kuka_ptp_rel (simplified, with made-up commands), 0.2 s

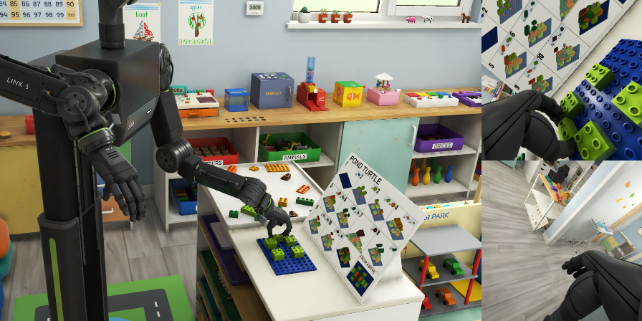R joints 56 139 -60 144 82 -44 47, 275 -443 421, 0 0 -100, 92 -39 0, 81, tips 13 -10 103, 18 89 104, 3 90 105, -11 90 102, -24 88 86. L joints 8 2 -18 80 -31 -69 54, 498 187 23, -5 13 -99, -86 -52 -2, 26, tips 12 -20 104, 19 -58 105, 5 -58 104, -8 -36 47, -18 -35 43. Torso joints 837. Base. Camera 675 -1260 910, -19 90 -40, 97 23 5

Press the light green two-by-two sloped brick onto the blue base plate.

R: PTP_REL {A1 -0.09, A2 -0.15, A3 0.16, A4 -0.03, A5 -0.05, A6 -0.11, A7 0.16}
L: PTP_REL {A1 0.18, A2 -0.04, A3 0.02, A4 -0.79, A5 -0.08, A6 0.51, A7 0.29}
L: GRIP(11.0)
L: SET_thumb({thumb_x -0.1, thumb_y 0.0, thumb_z -1.0})
